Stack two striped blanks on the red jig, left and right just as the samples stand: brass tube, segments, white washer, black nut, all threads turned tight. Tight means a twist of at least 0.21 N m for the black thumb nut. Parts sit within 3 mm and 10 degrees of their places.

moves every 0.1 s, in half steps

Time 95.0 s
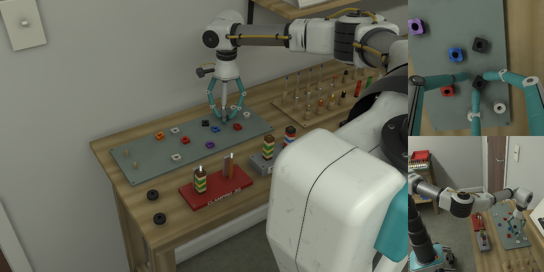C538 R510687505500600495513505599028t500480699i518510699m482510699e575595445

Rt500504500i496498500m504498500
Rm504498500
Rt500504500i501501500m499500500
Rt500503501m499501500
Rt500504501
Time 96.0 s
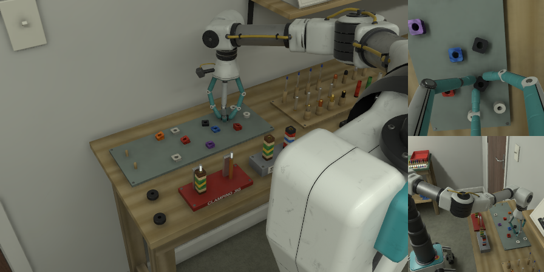C538 R510687504500600495513505599017t500494700i517510699m483510700e575595445

R499494496t500502499i496498499m504498499
R501476496t500502499
R500456489e510478505
R500438464500492500500
R501430432500480500500
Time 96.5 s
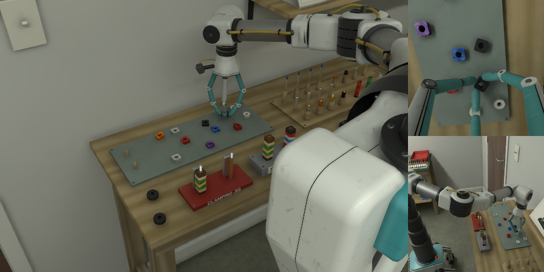C538 R510682503500600495512505599015t500495699i516509699m484509699e578592446

R502434397500470500500
R505438375500464500500
R504444363500462500500
R504446356500460500500
R502448357498460501500e554480491
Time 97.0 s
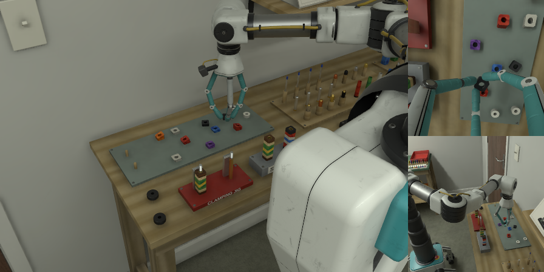C538 R510670481501600496489504599015t500495699i516509699m484509699e593588445

R504448354497460499500e542480494
R504454354497460499500e534482494
R504462354497460499500e528488494
R504476361497462499500e520494495
R504488373498466501500
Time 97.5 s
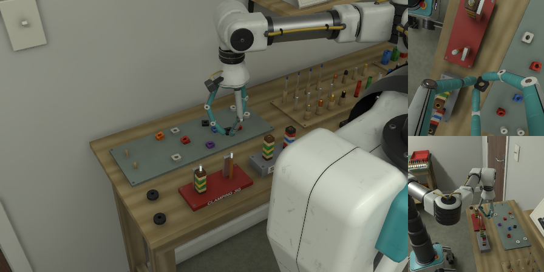C538 R511662452502600496462504592015t500495699i516509699m484509699e600584444

R502496397497472499500
R502500423497480499500
R500500453499488498500
R500500475500494500500
hold
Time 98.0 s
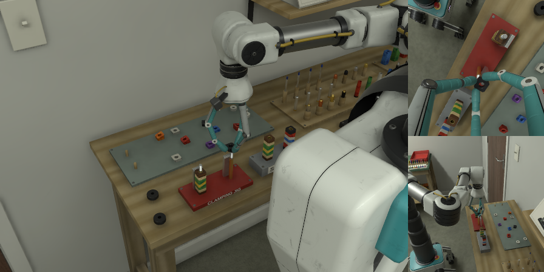C538 R511662438503600497450504586015t500495699i516509699m484509699e601585443

hold
hold
R502500493498498501500
R505502490498496501500
R505508490
R504514492
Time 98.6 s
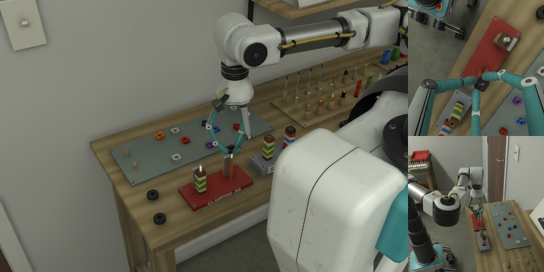C538 R512663437502600496448505585015t500495699i516509699m484509699e601585443

R502522495m504498499
R501528497
R499530498
R499530496m503499499
R499530496
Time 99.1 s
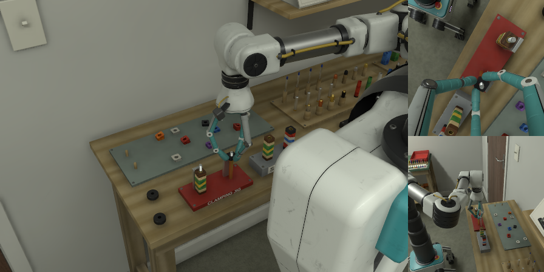C538 R512668437502600495448505585015t500495699i517509699m484509699e601588443

R499532496
R501544496
R499554498
R499560498
R499560498
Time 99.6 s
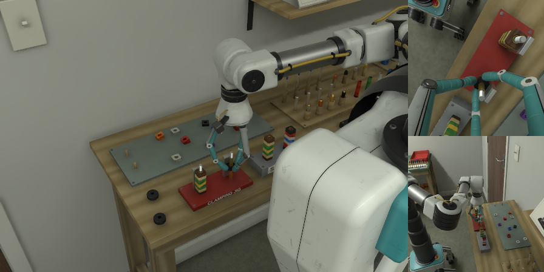C538 R512677437503600495448505585015t500495699i516509699m484509699e601592442

R501550496e499516496
R501538497e503510497
R499522498e504502499
hold
Rt500501500
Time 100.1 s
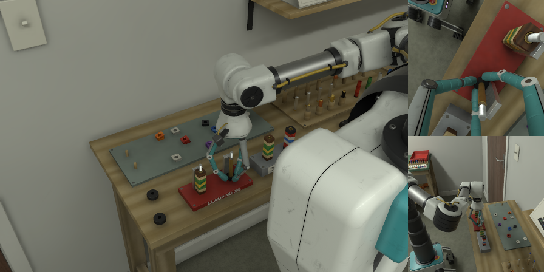C538 R512685437502600495448505585015t500495699i516509699m484509699e600594442

hold
hold
R501496496i498499500m502499500
Rt500500499i500501500m500500501
Rt500499500i501501500m499501500
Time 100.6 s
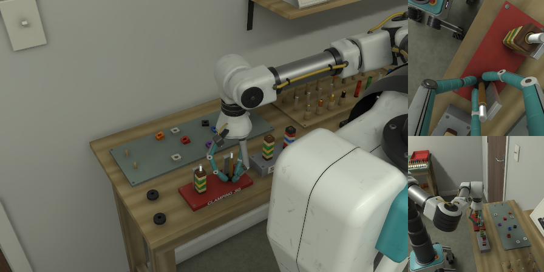C538 R512685436502600495448505585016t500495699i517510699m484509700e600594442

R501496496t500498500i502501500m499501499
R501494496t500497500i502501500m498501499
R501488496t500495500i503501500m497502500
R501470496t500485500i507504500m492504500
R501448496t500485500
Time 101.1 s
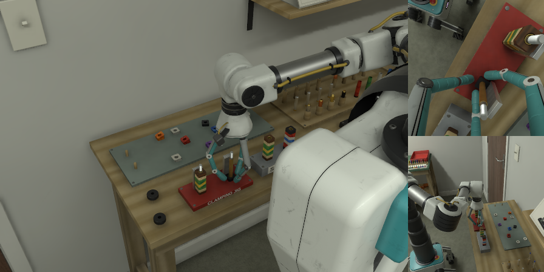C538 R512684436502600495448505585029t500486699i521512700m479512699e600594442

R501420497t500490500i503502500m497502500
R502398499i499500500m501500500
R500384506i497499500m503499500
R503386520500500500500i497498500m503498500
R505418556500502500500i497498500
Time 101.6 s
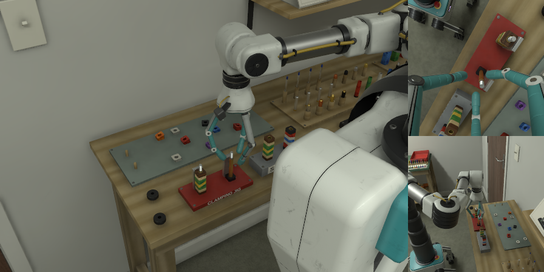C538 R512665437502600496448504585037t500476699i522513700m478513699e602587443

R512458593502504499500
R515496620502504499500e510488499
R514518631503504501500e508492499
R514532631504504501500
R516540630505506502500
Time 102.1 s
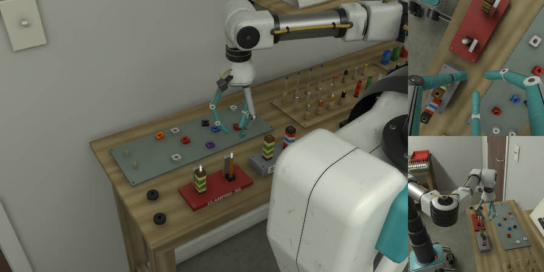C538 R515663459501600496450504587035t500476699i520512699m479512699e603584443

R516546628505506502500
R518550627505506502500
R516548622506506500500
R514546612
R511538590504504501500
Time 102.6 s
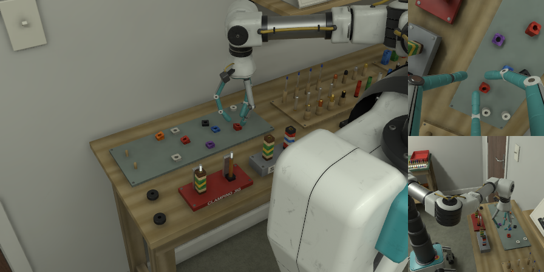C538 R518673485501600498453502588035t500476699i520512699m479512699e598587444

R510528569
R506514542
hold
hold
R499498498
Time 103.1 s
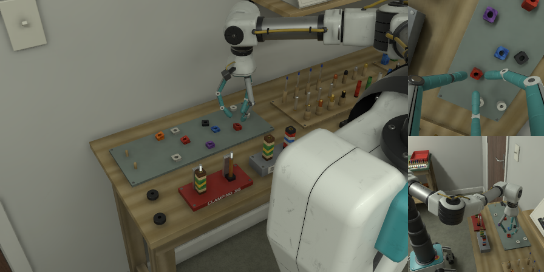C538 R519677495500600499454501589035t500476699i520512699m479512699e595589444

R499498496502500499500
hold
hold
R502512493497500499500
R504526488495500498500
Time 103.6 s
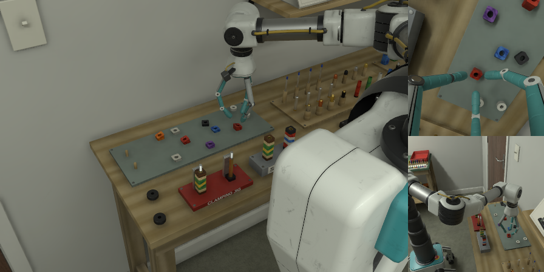C538 R519678494501600499454501589035t500476699i520512699m479512699e595589444

R504540488492500496500
R502542489492500496500
R501538491
R500530494e487508500
R501520496
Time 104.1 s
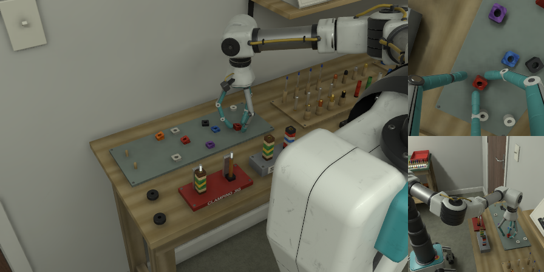C538 R520686493502600495454505589035t500476699i520512699m479512699e592592444

hold
hold
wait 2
Rt500504500i496497500m504498500
hold
Rt500504500i496498500m504498500
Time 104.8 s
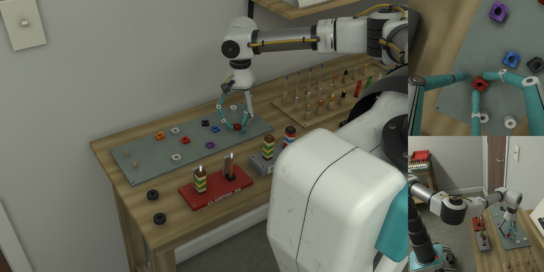C538 R520687493502600495454505589028t500480699i517510699m482510699e592592444

Rt500504500i496498500m504498500
Rt500504500i495498500m504498500
Rt500504500i499500500m500501500
Rt500504501i500501500
Rt500504501m500501500
